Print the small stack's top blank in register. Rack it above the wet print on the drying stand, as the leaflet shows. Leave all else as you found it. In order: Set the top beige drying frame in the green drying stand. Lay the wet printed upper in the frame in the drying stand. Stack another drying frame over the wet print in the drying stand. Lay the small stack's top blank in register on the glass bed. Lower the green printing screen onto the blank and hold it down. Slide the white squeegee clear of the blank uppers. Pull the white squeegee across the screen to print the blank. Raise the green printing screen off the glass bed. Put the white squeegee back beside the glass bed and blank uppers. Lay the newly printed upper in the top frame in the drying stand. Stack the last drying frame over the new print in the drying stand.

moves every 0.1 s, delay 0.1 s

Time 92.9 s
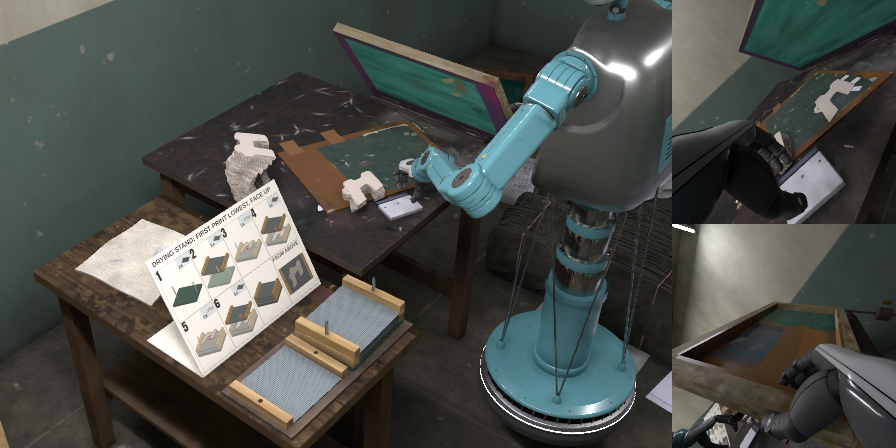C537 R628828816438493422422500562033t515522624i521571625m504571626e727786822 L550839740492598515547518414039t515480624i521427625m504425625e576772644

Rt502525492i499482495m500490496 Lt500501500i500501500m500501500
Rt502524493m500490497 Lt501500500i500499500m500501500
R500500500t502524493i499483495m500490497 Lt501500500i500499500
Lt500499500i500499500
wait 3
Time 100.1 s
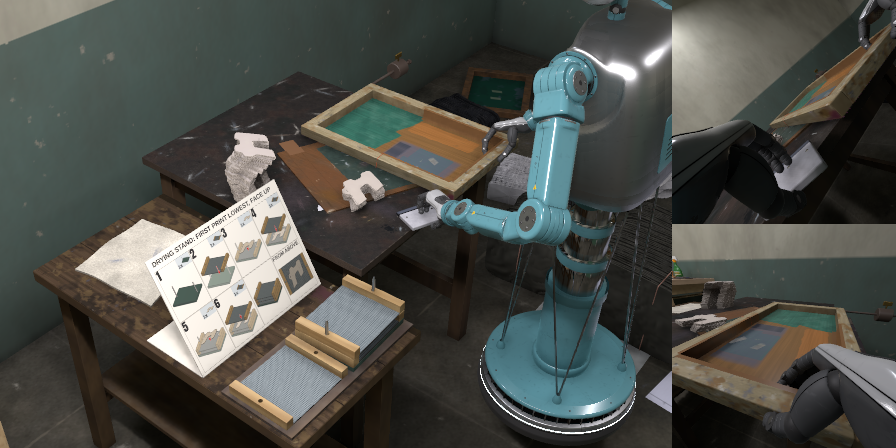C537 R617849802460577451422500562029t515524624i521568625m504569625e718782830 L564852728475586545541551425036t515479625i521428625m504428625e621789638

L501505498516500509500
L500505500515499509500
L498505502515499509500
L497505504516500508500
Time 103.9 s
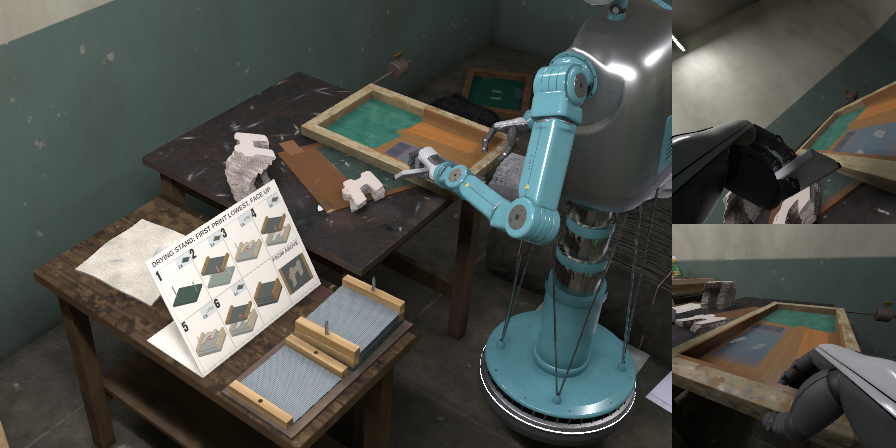C537 R617849802460577451422500562029t515524624i521568625m504569625e718782830 L555824750470581550544558431007t515463623i526444624m505440625e602787641

L488495550492493494500
L489497551493493495500
L489497552494493495500t507472487m500512495
L489496552494493495500
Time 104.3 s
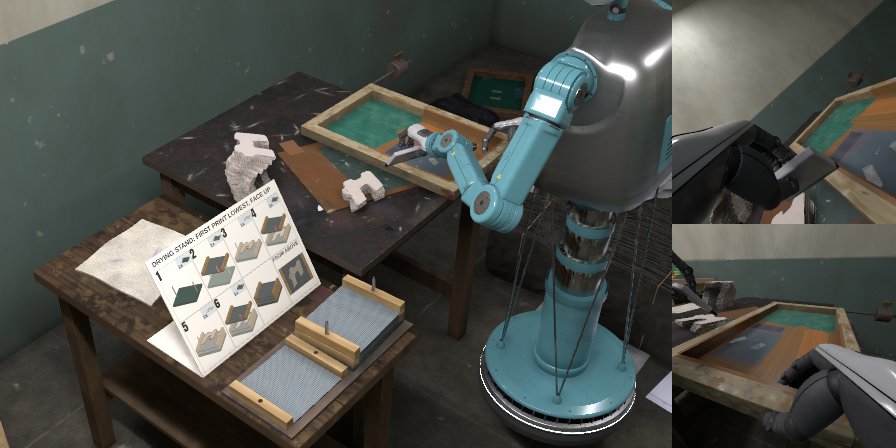C537 R617849802460577451422500562029t515524624i521568625m504569625e718782830 L550823771473588538555547431007t515463623i525443624m505440624e590794664

L489496552494493495500
L489497552494493495500
Rt499524493 L489497552494493494500i494521489
L490497552494493494500e491487566
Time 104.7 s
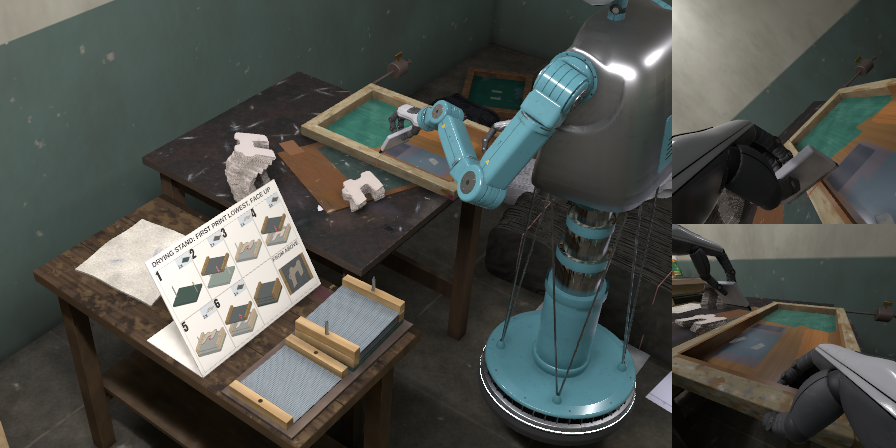C537 R617849802460577451422500562029t515524624i521568625m504569625e718782830 L546822793477594527566535433007t516463623i525443624m505441624e587796692

L489497552494492495500e492480565
L489498550494493496500
L490501546495493496500
L493507531496495497500
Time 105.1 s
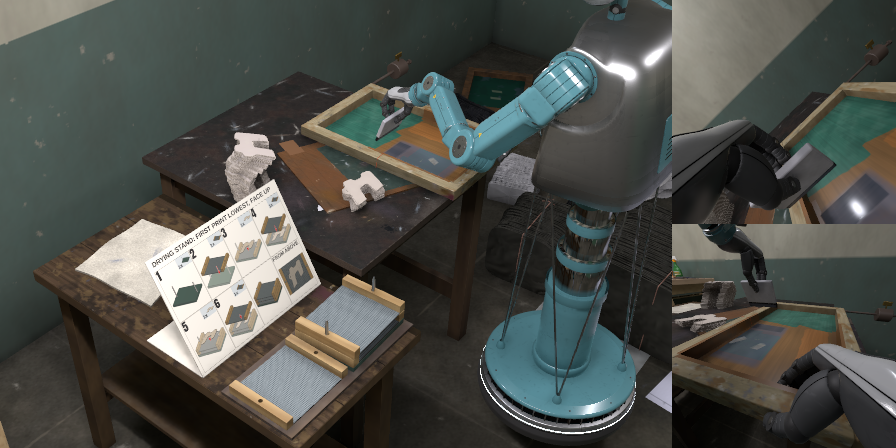C537 R617849802460577451422500562030t515524624i521568625m504569625e718782830 L542822813481597516575524438006t517463623i523443624m505442624e586786719

L497514514
L499513503
hold
hold
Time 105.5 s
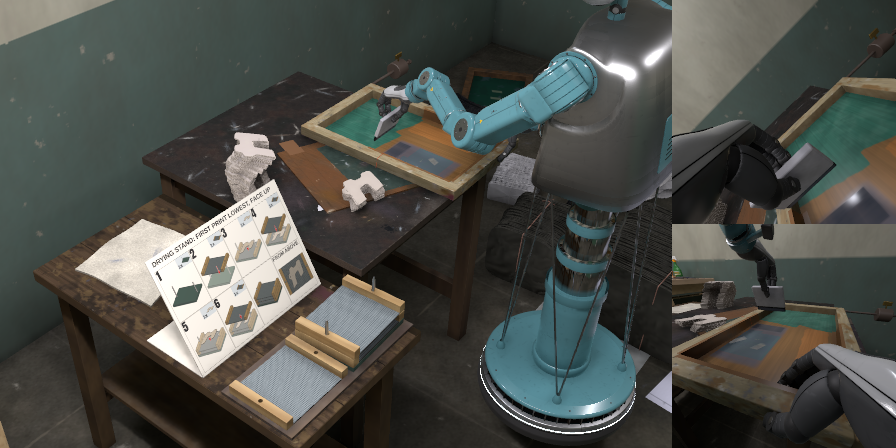C537 R617849802460577451422500562030t515524624i521568625m504569625e718782830 L541826817482597514576522439006t517463623i523443624m505442624e587784724

hold
L499510499
L499519500e498499500
L500524500e497497501
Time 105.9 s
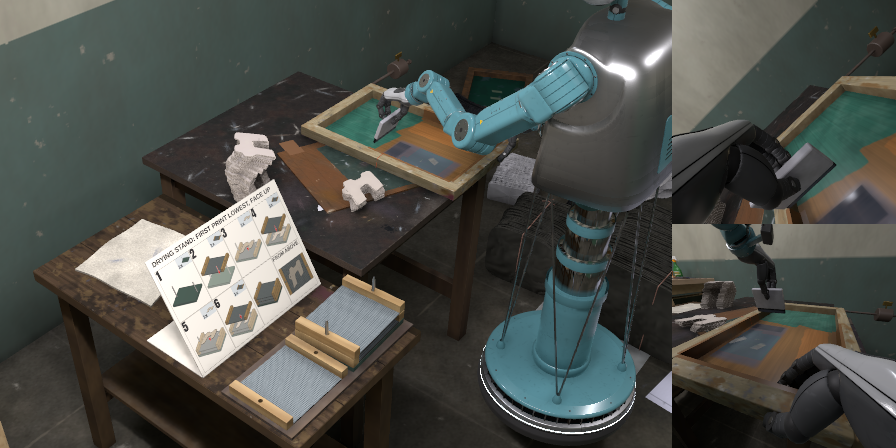C537 R617849802460577451422500562030t515524624i521568625m504569625e718782830 L541830817482597514576522439006t517463623i523443624m505442624e587784724

L499522500e499497503
L500518500e500498503
L500512501e499498503
L500509500e499498502
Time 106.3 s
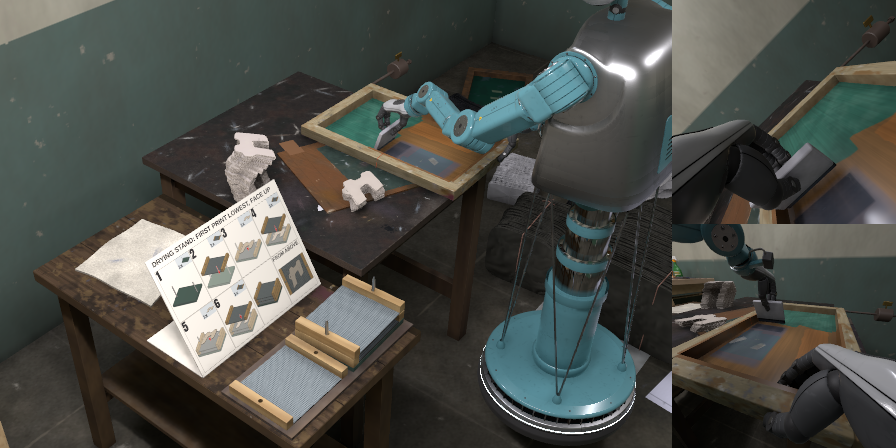C537 R617849802460577451422500562030t515524624i521568625m504569625e718782830 L541838817482597514576523439006t517463623i523443624m505442624e587783726

L500508500e499498502
L500506499500500499500e499498501
L500506499t506472487m500509496e500500501
hold
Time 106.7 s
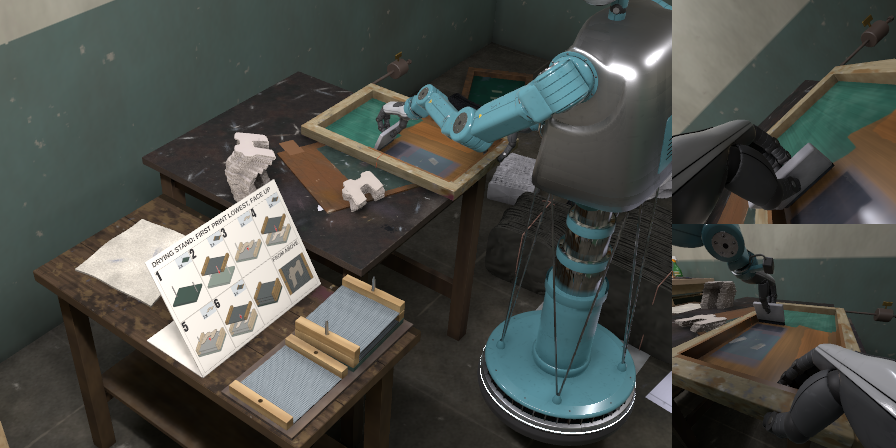C537 R617849802460577451422500562029t515524624i521568625m504569625e718782830 L541839817482597515576523439006t517464623i523443624m505442624e586782726

hold
hold
L506506494
L512506489
L517505486
